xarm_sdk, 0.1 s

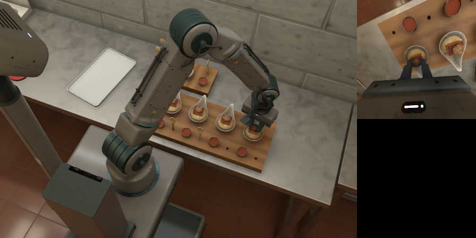R 397 -308 87, 1 -1 -100, 25 97 0, 24. Base. Camera -364 -349 1279, 49 22 -85, 39 -92 -1
arm.set_servo_cartesian([397.3, -307.6, 86.8, -179.7, 0.4, 165.3])
arm.set_gripper_position(183)
base.move(0.0, 0.0, 0.0)

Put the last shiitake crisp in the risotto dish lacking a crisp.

arm.set_servo_cartesian([397.3, -307.6, 84.7, -179.7, 0.4, 165.3])
arm.set_gripper_position(171)
base.move(-0.1, 0.0, 0.0)
